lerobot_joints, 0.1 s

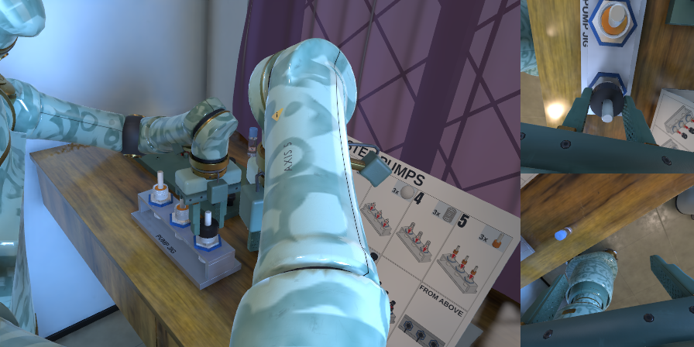R joints 125 53 -82 116 -117 134 -163, 441 -234 283, 0 0 -100, 0 -100 0, 110. L joints 74 23 -56 113 144 -165 -110, 467 100 106, 0 1 -100, 99 16 0, 40. Torso joints 199. Base. Camera 259 -546 614, 37 78 -50, 92 -39 8
{"right_j1.pos": 125.5, "right_j2.pos": 53.3, "right_j3.pos": -82.4, "right_j4.pos": 116.0, "right_j5.pos": -117.4, "right_j6.pos": 134.0, "right_j7.pos": -163.0, "right_grip.pos": 100, "left_j1.pos": 74.1, "left_j2.pos": 23.4, "left_j3.pos": -56.0, "left_j4.pos": 112.6, "left_j5.pos": 144.1, "left_j6.pos": -164.8, "left_j7.pos": -110.5, "left_grip.pos": 36, "t1.pos": 199.3, "forward.pos": 0.0, "left.pos": 0.0, "turn_left.pos": 0.0}

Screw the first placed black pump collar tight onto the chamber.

{"right_j1.pos": 125.5, "right_j2.pos": 53.3, "right_j3.pos": -82.4, "right_j4.pos": 116.0, "right_j5.pos": -117.4, "right_j6.pos": 134.0, "right_j7.pos": -163.0, "right_grip.pos": 100, "left_j1.pos": 73.7, "left_j2.pos": 23.3, "left_j3.pos": -55.9, "left_j4.pos": 112.5, "left_j5.pos": 143.7, "left_j6.pos": -165.0, "left_j7.pos": -110.6, "left_grip.pos": 50, "t1.pos": 199.1, "forward.pos": -0.1, "left.pos": -0.2, "turn_left.pos": 0.0}
